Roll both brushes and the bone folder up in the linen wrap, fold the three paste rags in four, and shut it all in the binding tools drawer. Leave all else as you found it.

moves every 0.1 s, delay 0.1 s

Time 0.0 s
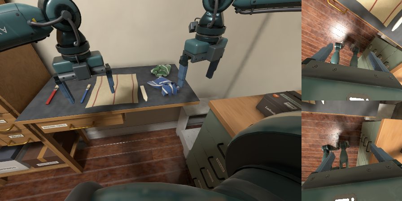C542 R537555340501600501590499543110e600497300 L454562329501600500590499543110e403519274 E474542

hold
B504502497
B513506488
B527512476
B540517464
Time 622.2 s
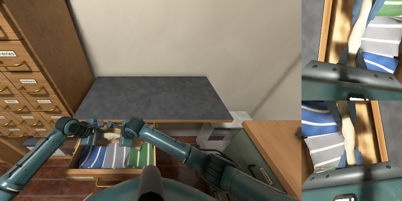C543 R462640340456584532501464593019e551600285 L441641341534588533500536407023e395600253 E500542

hold
R499499500
hold
hold
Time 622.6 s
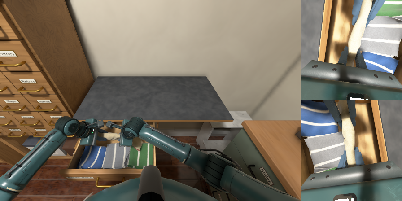C543 R462640340456584532501464593019e550600285 L441641341534588533500536407022e395599253 E500542

hold
hold
R500500499
hold
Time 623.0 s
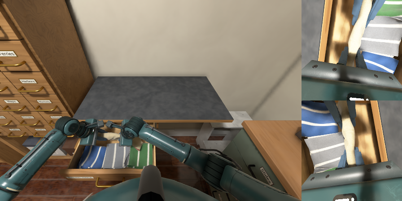C543 R462640341456584532500464593019e550600285 L441641341534588534500536407022e395599253 E500542

hold
hold
hold
hold
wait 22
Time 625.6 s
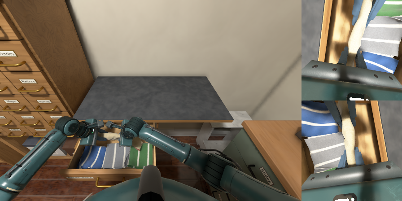C543 R462640340456584532501464593019e550600285 L441641341534588533500536407022e395599253 E500542

hold
hold
hold
hold
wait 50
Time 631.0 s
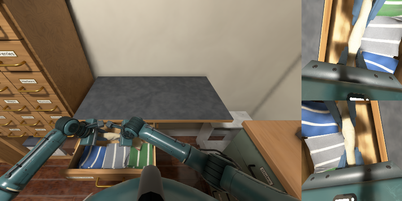C543 R462640340456584532501464593019e550600285 L441641341534588533500536407022e395599253 E500542

hold
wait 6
R499502501 L499502502
R498504503501500500500 L498504503501500500500
R497505504 L498505504
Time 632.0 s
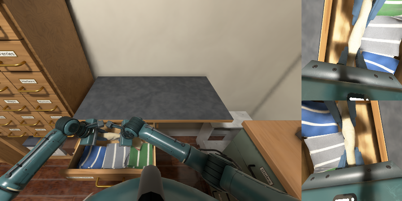C543 R461641341456584532501464593019e550600285 L441641341534588534500536407022e395600253 E500542

R498506503 L498505504
R498505503 L498505504
R498505503 L498506504501500500500
R497505504501499499500 L498505504
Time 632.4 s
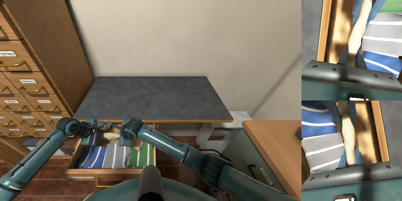C543 R460643342456583533501464593019e549600285 L440644343534587534500537407022e395600253 E500542

R497506504 L498505504
R498505504 L498505504
R498505503 L499505505
R498504504501500500500 L498505505501500500500
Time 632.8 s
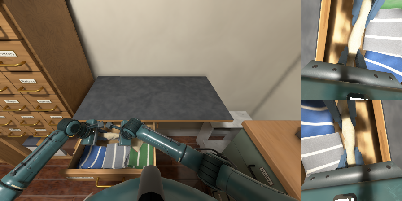C543 R459645344457583534500463593019e547599286 L439646345534587535500537407022e396600254 E500542

R498505504 L498505505
R498505504 L498505505
R498505504 L499504505
R498505504501499500500 L498504504501500500500
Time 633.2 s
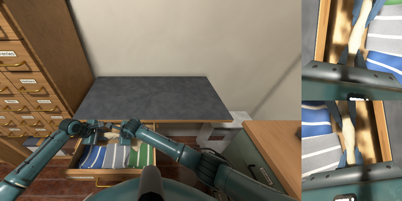C543 R459647346457583535501462592019e545599286 L438648347534587536500538408022e397601255 E500542

R498505503 L498505504
hold
hold
hold
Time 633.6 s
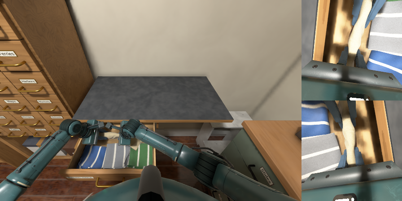C543 R458649347457583535500461592019e544599286 L438650348534586537500539408022e398601255 E500542

hold
R500500500
hold
hold
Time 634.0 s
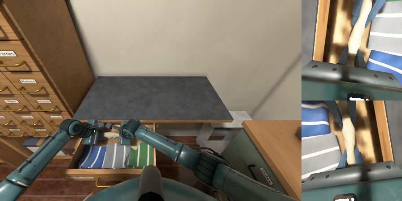C543 R458649347457583535500461592019e544599286 L438650348534587537500539408022e398601255 E500542

hold
hold
hold
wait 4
R500501500500500500535 L500501500500500500532
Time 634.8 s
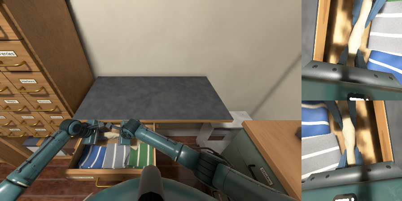C543 R458649347457583535500461592019e544599286 L438650348534586537500539408022e397601255 E500542

hold
hold
R500500500
hold
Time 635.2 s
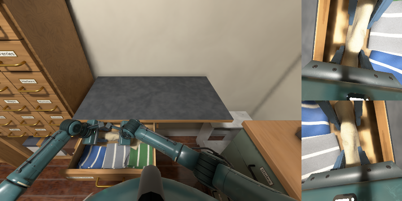C543 R458649347457583535500461592042e544599286 L438650348534586537500539408051e398601255 E500542

hold
hold
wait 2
R501497498 L500497499
R502494497 L499494497
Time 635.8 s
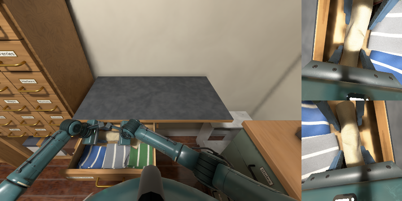C543 R458649347457583535500461592054e544599286 L438650348534586537500539408054e398601255 E500542

R503492497 L498492496
R503492497 L498492496
R503492496 L499492497
R503492496 L499492497
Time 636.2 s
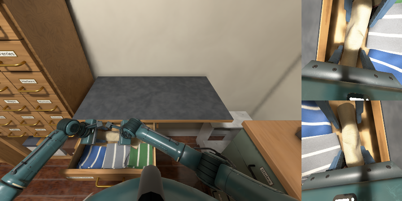C543 R459646346457583535500461592054e546599286 L437647346534586537500539408054e396600254 E500542

R503492497 L498492496
R503492497 L498491496
R504490495 L497490496
R506488494 L497488495e497498496
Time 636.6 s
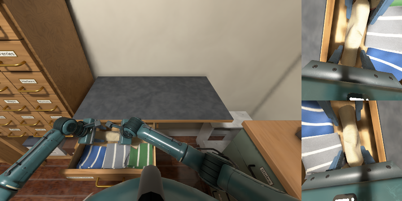C543 R461642344457583535500461592054e548599286 L437643345534586537500539408054e394599253 E500542

R507486494499501499500 L497487494499500500500
R507486493 L497487494
R507486493499500499500 L495487494499500500500
R507487493499500498500 L496487494
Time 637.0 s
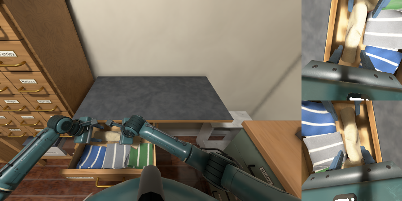C543 R463637341458584535501462592054e551600286 L435638342534587536500539408054e392598252 E500542

R506487494 L497487494
R507487493500501499500 L496487494499500500500
R509489491499501498500 L495487494
R511490488499501496500 L494487494499500500500
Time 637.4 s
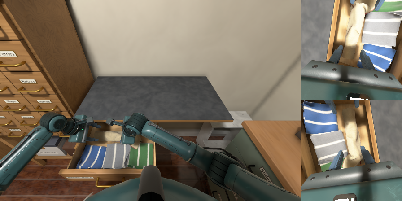C543 R466631338459585535501462593054e554600286 L433632340534587535500538407054e389595250 E500542

R512490487499502495500 L494487494499500500500
R512490487499502495500 L494487495498500500500
R512491487498502495500 L494487494
R512490487498502496500 L494486495499500500500
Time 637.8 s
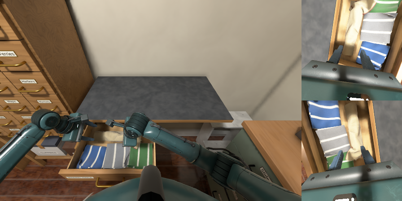C543 R471627333466588534500464593054e556600286 L431627337534588534500536407054e386592250 E500542

R511490487499502496500 L494487494
R511491488499501496500 L495488495499500500500
R507495492499501497500 L497493496
hold
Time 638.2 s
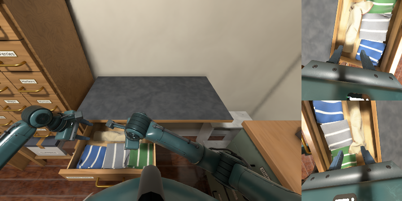C543 R476623327472590533500465594054e558600286 L429621335534588533500535406054e383589249 E500542

R500500500 L500500500
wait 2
L500500500
R500502502501501498460
R502505505501502496460
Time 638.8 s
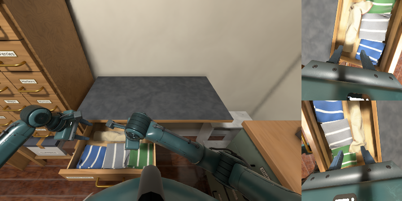C543 R476623327473590533501466594054e558600286 L428621335534588532500535406054e383589249 E500542

R503508508502503495460
R503509509502504494460
R503509509502504494500
R503509510502504494500
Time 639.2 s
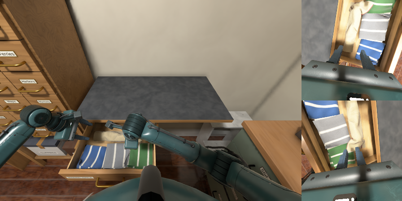C543 R477626330481591537503463593019e555599287 L428621335534588532500535406054e383589249 E500542

R503509510503504494500
R503509509503504494500
R503509509502504494500
R503509509502504494500
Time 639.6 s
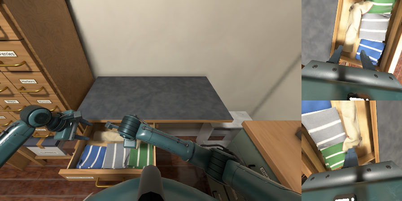C543 R479630335492591541505460591000e552598289 L428621335534588532500535406054e383589249 E500542

R503509509502504494500
R503509509502504494500
R503508508502504495500
R503509506502503498500
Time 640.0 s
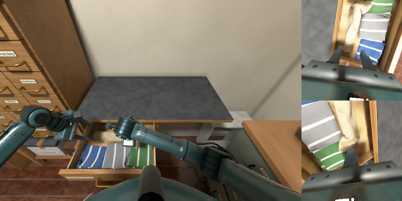C543 R480634338502590543506457590000e549596290 L428621335534588532500535406054e383589249 E500542

R503509505502503499500
R502509504502503500500
R501509504502503500500
R502509505502503500500
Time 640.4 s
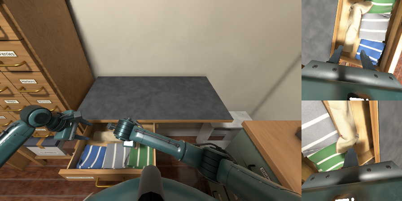C543 R481638341505589546510454588000e547597289 L428621335534588532500535406054e383589249 E500542

R502509505502502500500
R502509504502502500500
R503509504502503500500
R502508505502503500500
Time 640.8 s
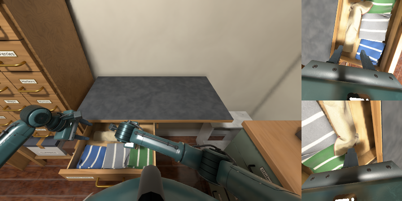C543 R482642343507588548513452587000e547597288 L428621335534588532500535406054e383589249 E500542

R502508504502502500500
R501508502
R500509500
R500509500
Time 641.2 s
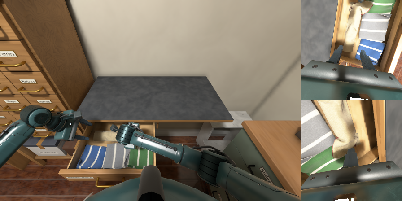C543 R482645344508586550515450585000e547598287 L428621335534588532500535406054e383589249 E500542

R500508500
R500507500
R500508500
R500508500
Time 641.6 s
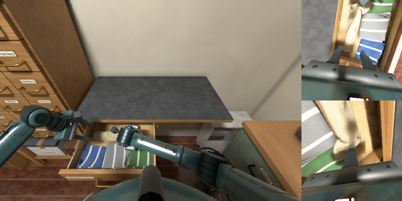C543 R482648344508587549515450585000e546599287 L428621335534588532500535406054e383589249 E500542

R500506500
hold
hold
hold
R500504500
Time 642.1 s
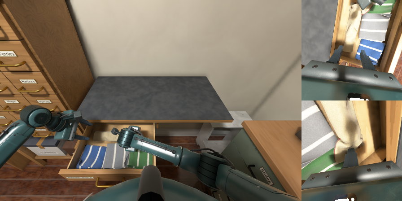C543 R482650344508586550515450585000e546599286 L428621335534588532500535406054e383589249 E500542

R500507500
R500506499
hold
hold
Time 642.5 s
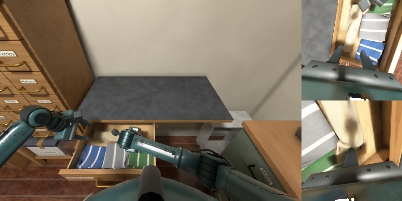C543 R482652344508586549515450585000e546599286 L428621335534588532500535406054e383589249 E500542

hold
R500502500
hold
R500502500
hold
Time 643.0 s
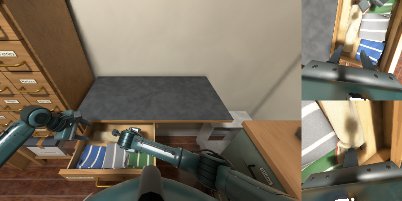C543 R482653344508586549515450585000e546599285 L428621335534588532500535406054e383589249 E500542

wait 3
R500500502500498499500
R501500504501496499500
R501500505501494500500
R501500504501494500500
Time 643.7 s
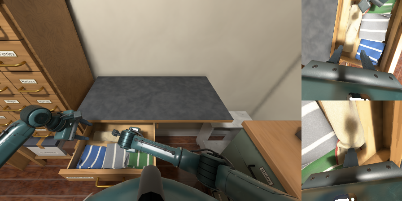C543 R483653345508586550513449585000e546599286 L428621335534588532500535406054e383589249 E500542

R501500504501494500500
R501500505501494500500
R501500505501495500500
R501500504501495500500
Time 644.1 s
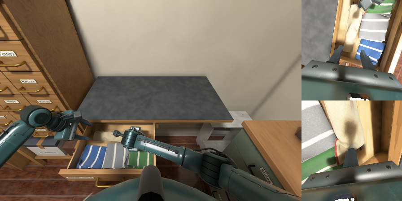C543 R483653346503586552505448585000e549599287 L428621335534588532500535406054e383589249 E500542

R501499504501494500500
R501499505501494500500
R502500505501495500500
R502501504500495500500
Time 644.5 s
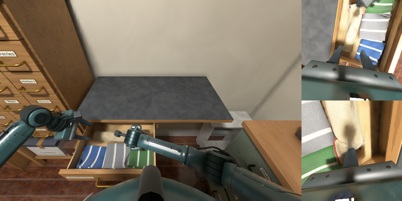C543 R483653348499585553498447585000e551599288 L428621335534588532500535406054e383589249 E500542

R502501503500495500500
R502500504500495501500
R503500504501495501500
R503500504501495500500
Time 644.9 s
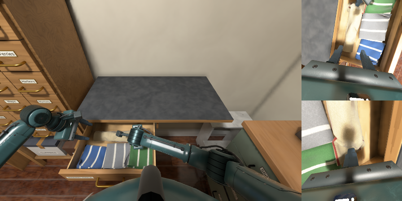C543 R484653350495585553492447584000e554598288 L428621335534588532500535406054e383589249 E500542

R502500503500495500500
R503500504500495500500
R503500504501495500500
R503500504501496500500
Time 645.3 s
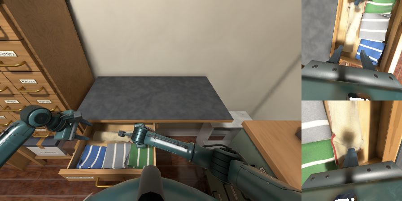C543 R485653351491584553486446583000e557597289 L428621335534588532500535406054e383589249 E500542

hold
R501500501500499500500
hold
hold
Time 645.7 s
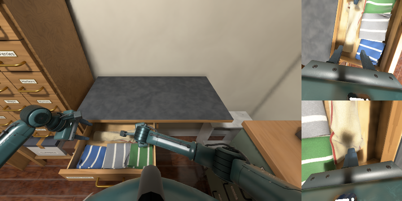C543 R486653352489584554483445582000e558597289 L428621335534588532500535406054e383589249 E500542

R500497499
R500493498
R500491498
R500491498
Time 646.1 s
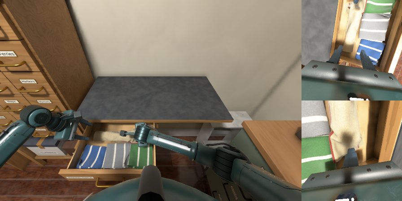C543 R486651352489584554483445582000e559597289 L428621335534588532500535406054e383589249 E500542

R500491497
R500491497e503496504
R500491498
R501491498
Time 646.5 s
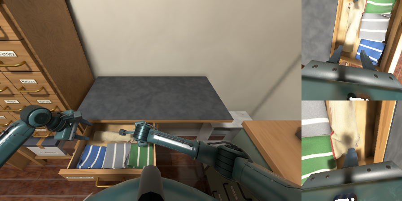C543 R486647351489584554483445582000e560596290 L428621335534588532500535406054e383589249 E500542

R500489494499501500500
R499487490498501500500
R498486487498501500500
R498487487498501499500
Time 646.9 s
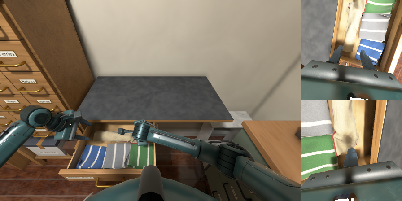C543 R486643348489585552483447583000e561595291 L428621335534588532500535406054e383589249 E500542

R498487487498502499500
R498487488
R498487488498501500500
R498487487498501500500
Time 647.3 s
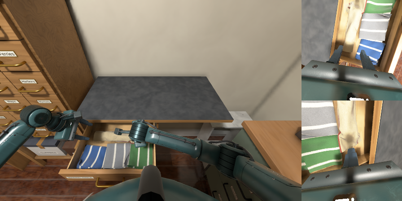C543 R485637342491586551485449584000e561595291 L428621335534588532500535406054e383589249 E500542

R498487484498501500500
R498489481498501499500
R498490480497500499500
R497490479
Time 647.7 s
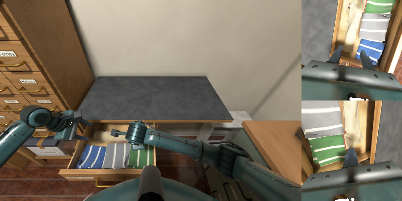C543 R484632335492587548485451586000e560596291 L428621335534588532500535406054e383589249 E500542

R498489479498500500500
R498489479498500500500
R498489480497500499500
R497491481497500499500
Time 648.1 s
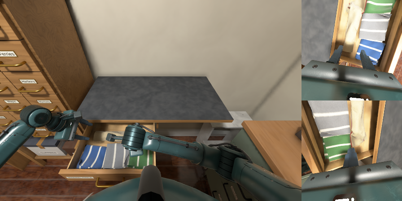C543 R483628326492589545485454588000e560596290 L428621335534588532500535406054e383589249 E500542

R498494488
hold
hold
hold
hold
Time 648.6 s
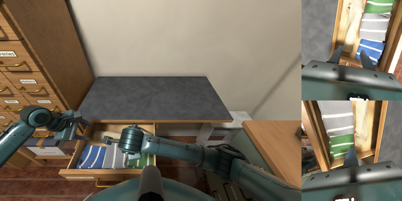C543 R483626322493590543485456589000e558597290 L428621335534588532500535406054e383589249 E500542

hold
R500501500
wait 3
R500500489498500500500
R499501478496500499500
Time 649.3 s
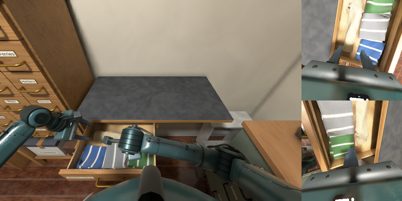C543 R483626322493590543485456589000e558597290 L428621335534588532500535406054e383589249 E500542

R498501472495500499500
R498501472495500499500
R498500472495500499500
R498501472496500499500
